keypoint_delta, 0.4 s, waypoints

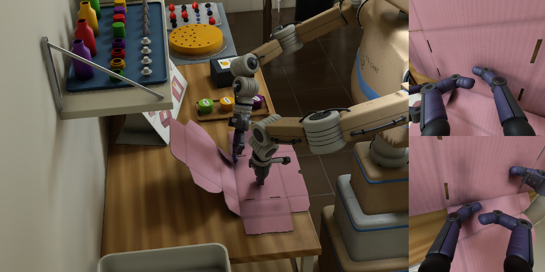R 36 1205 1526, -18 84 -51, 18 -48 -86, 0, tips 0 1 146, 0 11 108. L 104 1222 1436, -3 90 43, 5 43 -90, 0, tips 0 -1 146, 0 -12 108. Base. Camera 1237, -3 59 81, 100 6 0

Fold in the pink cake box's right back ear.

R518482536500499500500499500t500500501i500501500 L501507501502506488501496508t500518507i500500500 B500500500
